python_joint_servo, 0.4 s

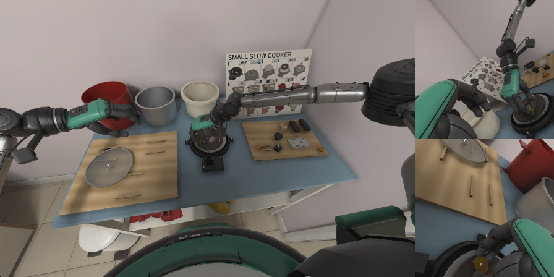R joints 93 42 -113 103 91 -31 -11, 456 -45 49, 0 -1 -100, 38 92 -1, 17, tips 14 32 124, 24 64 125, 6 64 125, -10 40 59, -21 40 54. L joints 8 42 5 115 104 -70 -54, 426 175 197, 20 -55 -81, -27 77 -58, 46, tips 15 -16 125, 24 -77 125, 6 -77 125, -10 -40 66, -21 -39 60. Torso joints 313. Base. Head -9 48. Camera 102 -12 513, 61 -10 -79, -16 -99 1
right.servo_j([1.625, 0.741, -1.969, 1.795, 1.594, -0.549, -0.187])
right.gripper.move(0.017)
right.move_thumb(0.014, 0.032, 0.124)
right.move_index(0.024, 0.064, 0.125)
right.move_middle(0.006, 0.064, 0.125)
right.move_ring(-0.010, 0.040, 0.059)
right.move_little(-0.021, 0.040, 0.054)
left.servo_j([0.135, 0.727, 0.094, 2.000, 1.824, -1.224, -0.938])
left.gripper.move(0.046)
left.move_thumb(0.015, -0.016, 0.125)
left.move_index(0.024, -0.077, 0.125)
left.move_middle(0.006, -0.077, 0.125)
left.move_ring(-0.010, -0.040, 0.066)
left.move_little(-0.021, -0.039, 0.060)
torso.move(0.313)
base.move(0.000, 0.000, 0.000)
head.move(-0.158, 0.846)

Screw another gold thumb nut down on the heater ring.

right.servo_j([1.619, 0.748, -1.979, 1.955, 0.888, -0.695, 0.864])
right.gripper.move(0.002)
right.move_thumb(0.017, 0.046, 0.119)
right.move_index(0.022, 0.055, 0.123)
right.move_middle(0.006, 0.055, 0.122)
right.move_ring(-0.010, 0.042, 0.057)
right.move_little(-0.021, 0.041, 0.052)
left.servo_j([0.135, 0.727, 0.093, 2.001, 1.822, -1.223, -0.936])
left.move_middle(0.006, -0.076, 0.125)
